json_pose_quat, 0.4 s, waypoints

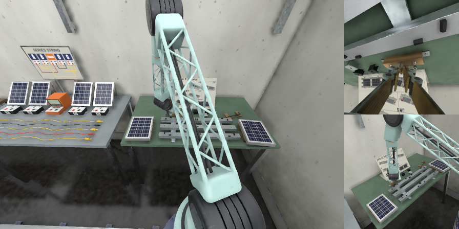R 710 -465 887, 24 -67 -70, 94 34 0, 12. Base. Camera 46 156 1605, 59 -49 -64, -64 -77 0
{"arm": {"position": [0.710, -0.465, 0.887], "rotation": [0.314, 0.531, 0.755, -0.223], "gripper": 0.012}, "base": [0.000, 0.000, 0.000]}

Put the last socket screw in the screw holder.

{"arm": {"position": [0.710, -0.465, 0.883], "gripper": 0.027}}
